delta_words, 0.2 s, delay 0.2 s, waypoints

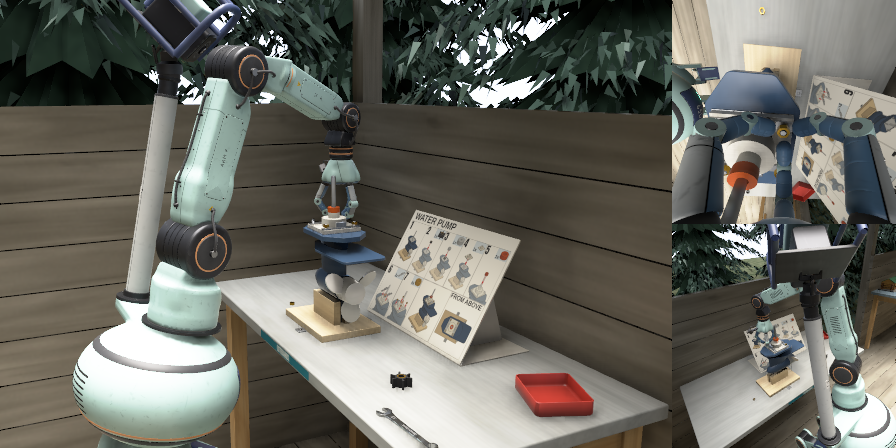R 12 325 1712, 0 100 0, 100 0 1, 22, tips 0 -19 133, 16 10 133, -16 10 133. Base. Camera 1313, 0 20 98, 100 0 0

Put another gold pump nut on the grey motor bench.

R down 6 tipright 1 close 2t500503500i498499500m502499500 B500500500
